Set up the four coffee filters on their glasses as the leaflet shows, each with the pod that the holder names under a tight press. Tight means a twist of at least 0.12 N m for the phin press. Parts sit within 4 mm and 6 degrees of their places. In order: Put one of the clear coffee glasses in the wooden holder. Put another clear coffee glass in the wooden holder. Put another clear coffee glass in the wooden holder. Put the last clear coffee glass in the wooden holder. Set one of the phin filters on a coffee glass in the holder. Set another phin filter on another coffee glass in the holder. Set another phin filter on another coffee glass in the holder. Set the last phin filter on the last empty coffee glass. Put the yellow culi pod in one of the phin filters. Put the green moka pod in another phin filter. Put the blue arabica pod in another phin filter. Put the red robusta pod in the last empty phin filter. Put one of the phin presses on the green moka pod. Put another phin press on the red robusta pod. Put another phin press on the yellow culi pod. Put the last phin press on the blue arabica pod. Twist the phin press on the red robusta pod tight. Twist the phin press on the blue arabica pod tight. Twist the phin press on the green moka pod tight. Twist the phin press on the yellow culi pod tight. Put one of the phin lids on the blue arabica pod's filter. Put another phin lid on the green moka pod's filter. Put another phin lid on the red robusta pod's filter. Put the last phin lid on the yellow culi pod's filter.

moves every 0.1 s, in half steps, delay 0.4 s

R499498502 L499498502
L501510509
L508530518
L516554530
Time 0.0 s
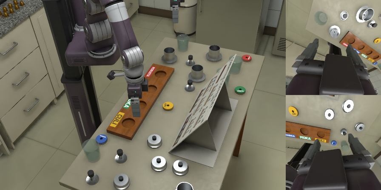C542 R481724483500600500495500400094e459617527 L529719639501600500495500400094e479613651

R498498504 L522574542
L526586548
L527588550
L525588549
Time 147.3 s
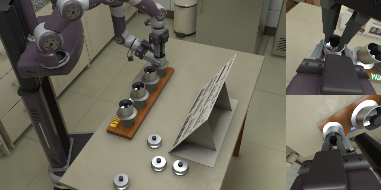C542 R506746598500600500420500440024e454649576 L508755597584544467464499407059e447661620

R496498500500540500500
R498498499500540500500
R498498499500540500500
R498498499500538500500
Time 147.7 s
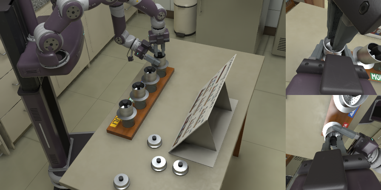C542 R505746598500600500400500494024e454648576 L508755597584543467464500407059e447661620

R496498500500538500500
R496498500500538500500
R496498500499524502500
hold
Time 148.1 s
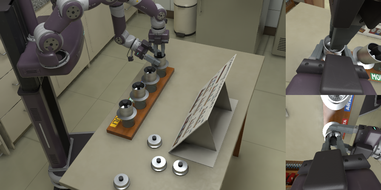C542 R506746598500600500403500523024e454648576 L508755597584543467463500407059e447661620

hold
R498498499500500500510
R496498498500500500507
hold
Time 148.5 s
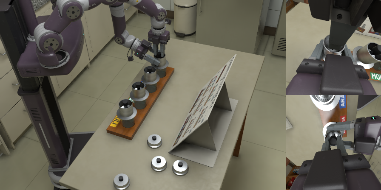C542 R505746598500600500408500540024e454649576 L508755597584543467463500407059e447661620

R497498501
hold
hold
R498494499
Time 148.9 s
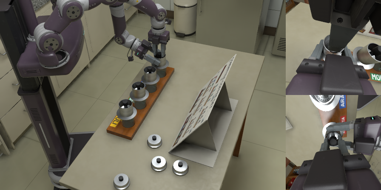C542 R505746598500600500408500540031e454648576 L508755597584543467464500407059e447661620

R498476499
R498454499500494500500
R498446495500460500500
R498452490500422500505
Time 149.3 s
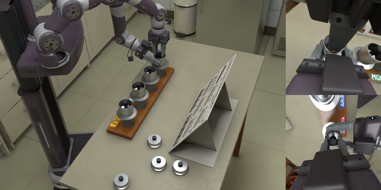C542 R505746598499600500408500540031e454648576 L508755597584543467464500407059e447661620

R495464485500402500500
R494472482500396500500 L498498499500500500523
R495478481499394502500
R494482478499394502500
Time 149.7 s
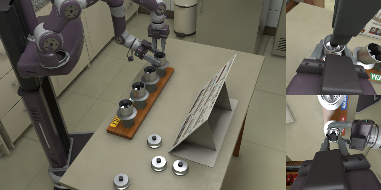C542 R505736597500600500401500512036e451642574 L508755597584543467464500407059e447661620

R495482476499394502500 L497498501
R495484476500392500500 L497494501
R495484476500392500500 L497474501
R495486476499394502500 L496450498
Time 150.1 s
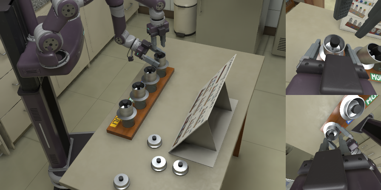C542 R505731593500600500421500438036e449638571 L508755597584543467464500407082e447661620

R495486476499394502500 L494426489500504500500
R494486474500392500500 L489414474500508500500
R494486474500392500500 L475434444500514500500
R494486474500394500500 L463462413500520500500
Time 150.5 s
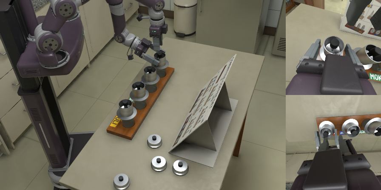C542 R504728588500600500489500401036e448635568 L508750597584543467464500407082e446656621

R496488474500394500500 L458484398500524500500
R496488474500394500500 L458498398500524500500
R496488474498394499500 L466512421500518500500
R495488476498392499500 L475520446500512500500
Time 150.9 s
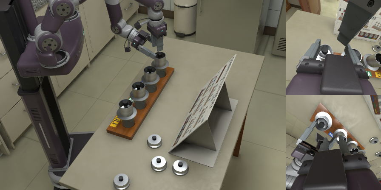C542 R503726583500600500564500423036e446632565 L503736586580544459455500411082e438645618

R493488475500392500500 L485514474
R493488475500394500500 L492504492
R495488476498394499500
R495488476498392499500
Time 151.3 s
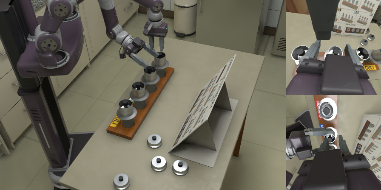C542 R502723577501600500600499492036e445630562 L496738569574544450444500417082e435647610

R495488476500392500500
R496486474500396500500
R494484472500410500500
R493486469500430500500
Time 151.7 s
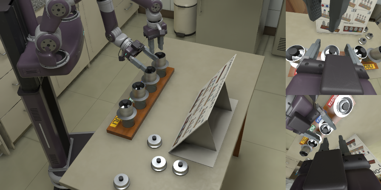C542 R501721571500600500575500566036e443628559 L496739568574544449443500418082e435647609

R493490480498460499500
hold
hold
hold
